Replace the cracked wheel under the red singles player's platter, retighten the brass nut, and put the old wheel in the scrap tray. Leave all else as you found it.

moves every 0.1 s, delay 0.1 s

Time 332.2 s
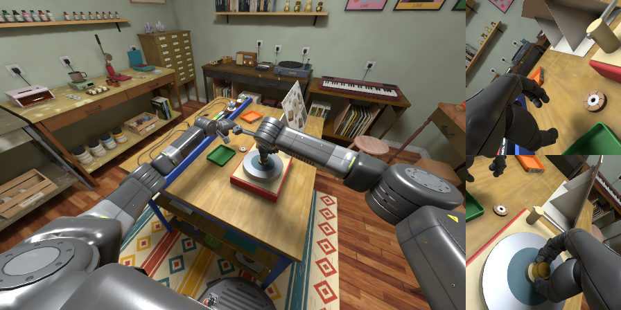C543 R531613366500600500544500590020t511530623i524563625m507567626r490541558l478541553e581567293 L496624419511591539432536436043t515482624i524424626m506424625r490460566l479460559e433597324

Rr500501499
hold
Rt506514497i498493498m499490497r499501499
Rt507523492i497488496m499485494r499501500l500500501
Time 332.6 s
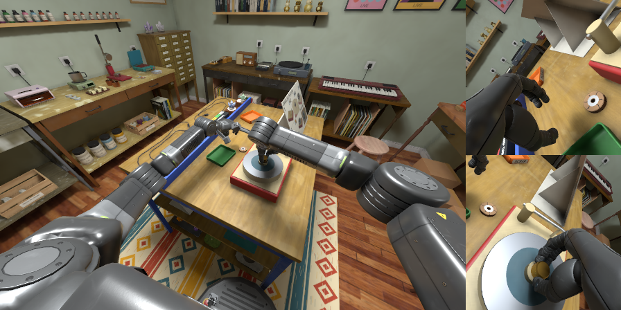C543 R531613366500600500552500585020t514529623i524564625m507566626r490542556l478542551e578567294 L497624419511591539432536436043t515482624i524424626m506424625r490460566l479460559e433598324

Rt508530488i497484494m499482492
R502502501500504500500e500494501
R502502501500509500500t509531487i497482494m499481492l501500500
R502501501499512500500i497483494
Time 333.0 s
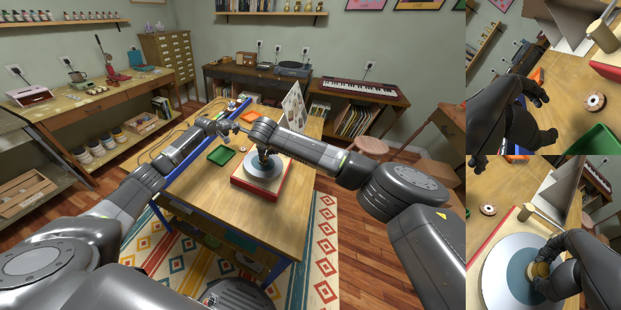C543 R531613366500600501553499585019t513530624i524563625m507566626r489543557l478542552e578567294 L497624419511591539432536436043t515482624i524424626m506424625r490460566l479460559e433598324

R501501501499512500500r500500499
R501502501499509500500
hold
hold
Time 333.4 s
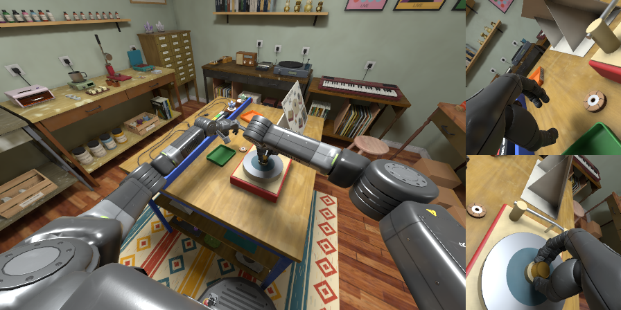C543 R531613366500600501564499576019t512530624i525562625m507566626r490543556l478542551e574567295 L497624419511591539432536436043t515482624i524424626m506424625r490460566l479460559e433598324

R502502500499487501500t512531487m498480491
R502502500499475501500t509524492i497487496m498485494
R502502500500479501500t502509498i499496499m499495498
R501502501500491500500t497500500i500500499m501501500
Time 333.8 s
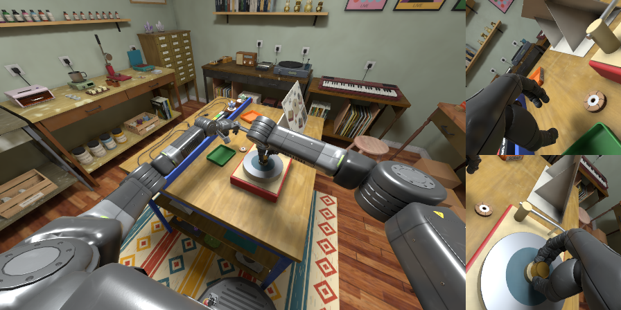C543 R531613366500600500552500585019t516530624i525563625m507565626r490543556l478542551e579567294 L497624419511591539432536436043t515482624i524424626m506424625r490460566l479460559e433598325

Rt496499499i500500499m501502500
Rt497499500i500501500m501503500
Rt497498500i500501500m500503500
Rt499495500i499505500m500506500r500499501l500499501
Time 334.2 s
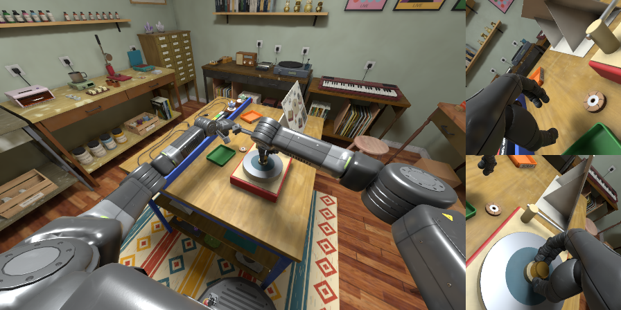C543 R531613366500600501545499589024t514528624i526565625m507567626r490543556l478542551e580567294 L496624419511591539432536436043t515482624i524424626m506424625r490460566l479460559e433598325

Rt501494500i499508500m499505500r501497503l500500503
Ri499506500m499503499r500498506l501498505
Ri499502500m499500499r500500505l500499503
Rt501499500r500500503l501498503
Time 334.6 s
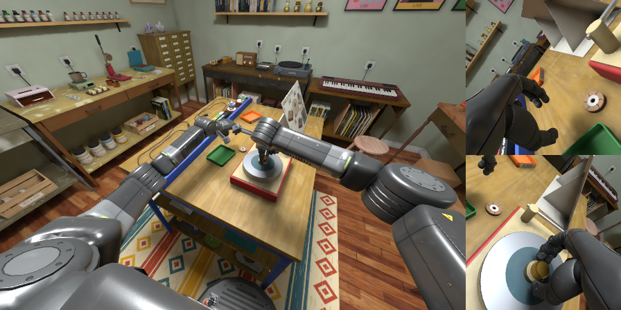C543 R531613366500600500545500589036t514522624i525573625m507573626r490540560l478541554e580567294 L496624419511591539432536436043t515482624i524424626m506424625r490460566l479460559e433598325

Rr500500502l501499503
Rr500500502l501499503
Rr500500502l500500502
Rr500500502
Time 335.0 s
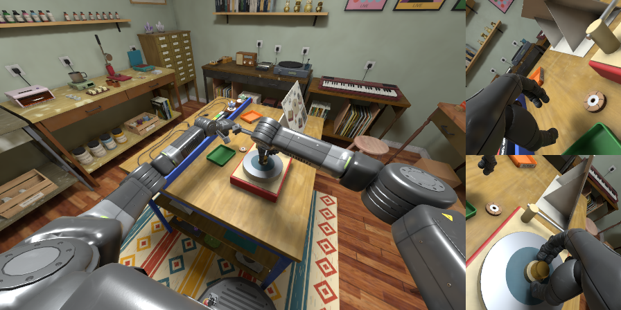C543 R531614366500600500545500589036t515521624i524572625m506573625r490540564l479539559e580567294 L496624419511591539432536436043t515482624i524424626m506424625r490460566l479460559e433598325

Rr500500502l500500501
R501497501 L503502502499499500500t500504500i500496500m500496500
R501490501 L505503502497497500500
R503481500500499500500e506484500 L510503501495494500500
R506475498501498500500e513481497 L513503501492490501500
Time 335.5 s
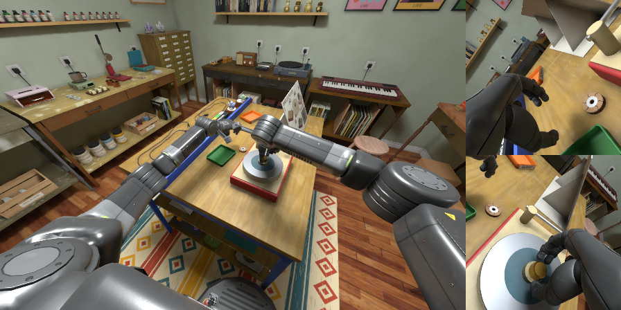C543 R531611366500600500545500589036t515521624i524572625m506573625r490540566l479539560e581566294 L498624419510592537434534433049t515485624i524421626m506421625r490460566l479460559e434598325

R513475491504496500500 L516503501490487501500t500501500
R523480481508493499500 L518504500488485500500
R532484473511491499500 L519504500488485500500
R537487468513489498500 L520504500488485500500
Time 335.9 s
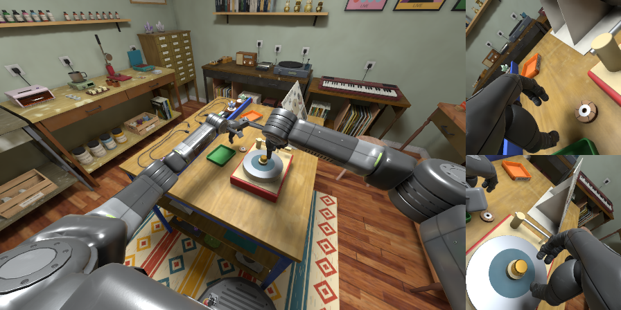C543 R537601360501600508539492592036t515521624i524572625m506573625r490540566l479539560e589562290 L503626418505597525447523418051t515486624i524420626m506420625r490460566l479460559e442597327

R539489466512489498500e558495458 L519505501488486501500
R539490465510488497500e553493454 L519506501487485501500
R539489466507488497500e550492449 L517509502488486501500
R539489466505488496500e546492445 L516517503490488500500
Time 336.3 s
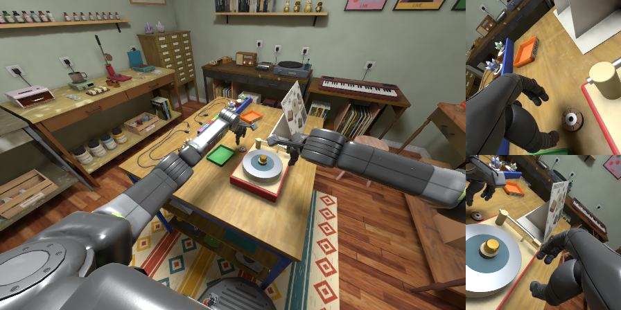C543 R552596347502597525523475594036t515521624i524572625m506573625r490540566l479539560e611561275 L510627416500600508465508407051t515486624i524420626m506420625r490460566l479460559e454592330

R538490468503489496500 L511523504494492500500
R535491470502489495500 L507524505497496500500
R528492476501491496500 L503518505
R520494483500494497500
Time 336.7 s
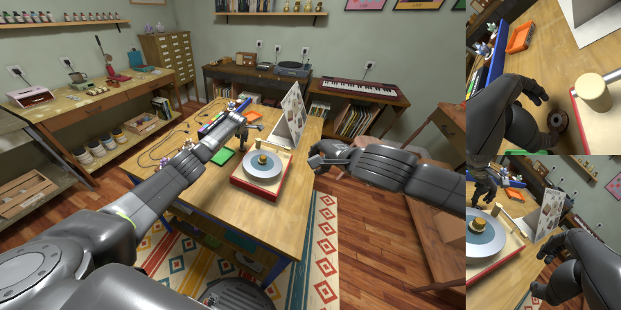C543 R566591334504595530507470595036t515521624i524572625m506573625r490540566l479539560e626559254 L513634416500600500474500403051t515486624i524420626m506420625r490460566l479460559e464588330

R511497492499497498500
R505500498499498499500 L501503506
hold
hold
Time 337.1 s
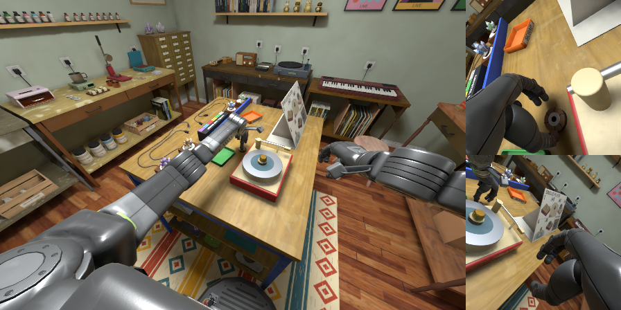C543 R571589330505595530502470595036t515521624i524572625m506573625r490540566l479539560e630558245 L513636416500600501474501403051t515486624i524420626m506420625r490460566l479460559e465589330

hold
R500501502
hold
hold
R499501502
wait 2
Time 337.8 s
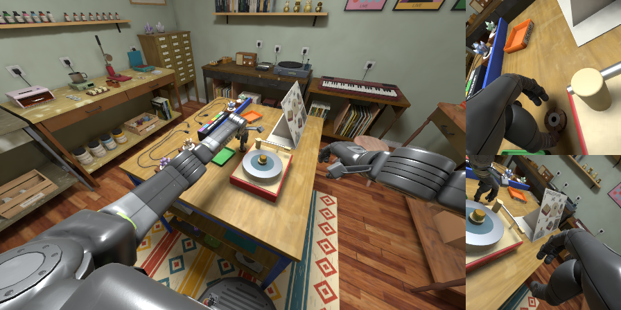C543 R571589330504595530502470595036t515521624i524572625m506573625r490540566l479539560e630558245 L513636416500600501474501403051t515486624i524420626m506420625r490460566l479460559e465589330

hold
R500501502 L500509504
L500515503
L500519503
L501517505
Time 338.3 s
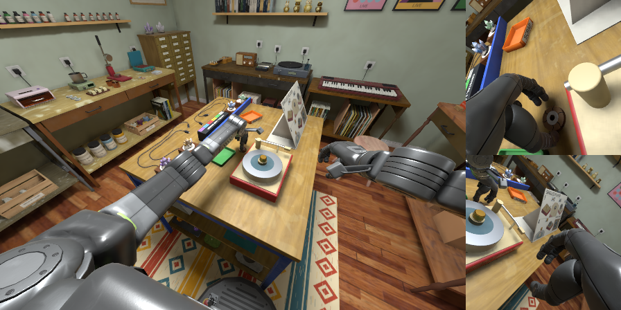C543 R570589330504595530502470595036t515521624i524572625m506573625r490540566l479539560e630558245 L512638415500600501474501403051t515486624i524420626m506420625r490460566l479460559e464590329

L501513505
hold
hold
Lt500497500i500503500m500503500
